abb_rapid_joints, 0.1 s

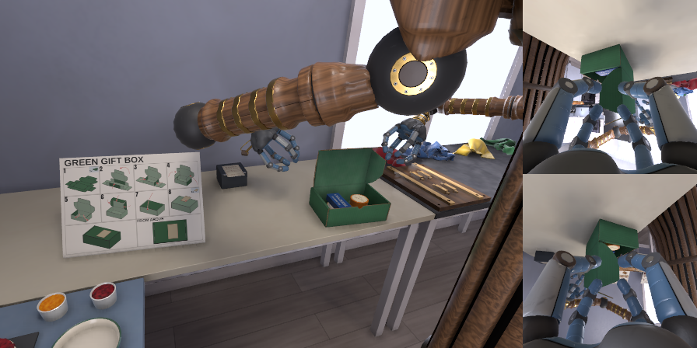R joints 69 74 -99 86 125 -82 -141, 606 -318 200, -24 73 -64, -81 22 54, 50, tips 0 -35 179, 34 0 179, 0 35 179, -35 0 179. L joints 45 69 -90 77 120 -86 -138, 662 129 200, -40 -65 -64, 84 1 -54, 50, tips 0 35 179, 35 0 179, 0 -34 179, -34 0 179. Torso joints 396. Base. Camera -253 597 632, 84 -32 -44, -34 -94 4
T_ROB_R: MoveAbsJ [68.8,73.9,-98.8,86.4,124.8,-82.1,-141.0], vmax, fine, tool0;
T_ROB_R: g_MoveTo 50.1;
T_ROB_R: Set_thumb [0.0,-35.2,179.0];
T_ROB_R: Set_index [34.3,-0.2,179.3];
T_ROB_R: Set_middle [0.0,34.5,178.9];
T_ROB_R: Set_ring [-35.3,-0.4,178.6];
T_ROB_L: MoveAbsJ [44.7,69.2,-90.4,76.9,120.0,-85.7,-138.2], vmax, fine, tool0;
T_ROB_L: g_MoveTo 49.8;
T_ROB_L: Set_thumb [0.0,35.0,179.1];
T_ROB_L: Set_index [34.6,0.2,178.8];
T_ROB_L: Set_middle [0.0,-34.4,178.7];
T_ROB_L: Set_ring [-34.4,0.4,178.5];
Set_torso [396.3];
Set_base [0.0,0.0,0.0];

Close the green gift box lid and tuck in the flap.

T_ROB_R: MoveAbsJ [68.5,73.6,-98.6,87.1,124.5,-81.5,-140.1], vmax, fine, tool0;
T_ROB_R: g_MoveTo 50.2;
T_ROB_R: Set_thumb [0.0,-35.5,179.1];
T_ROB_R: Set_index [34.4,-0.2,179.3];
T_ROB_R: Set_middle [0.2,35.2,179.3];
T_ROB_R: Set_ring [-35.7,-0.4,178.6];
T_ROB_L: MoveAbsJ [44.3,69.0,-90.2,77.5,119.6,-85.2,-137.3], vmax, fine, tool0;
T_ROB_L: g_MoveTo 50.2;
T_ROB_L: Set_thumb [0.0,35.1,179.1];
T_ROB_L: Set_index [34.3,0.2,178.9];
T_ROB_L: Set_middle [0.0,-34.8,178.8];
T_ROB_L: Set_ring [-34.8,0.4,178.7];
Set_base [-0.1,-0.1,0.0];
